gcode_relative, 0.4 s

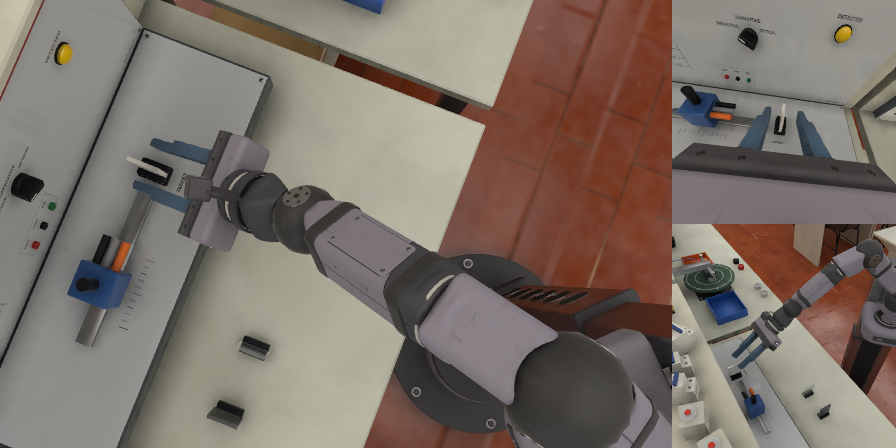R 443 -543 133, 56 -57 -59, -71 -70 0, 47. Camera 286 -324 970, -3 -7 -100, -92 40 0

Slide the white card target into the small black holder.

G91 G1 X-28.1 Y29.2 Z34.2 A-0.2 B-0.1 C-0.1 S50.1
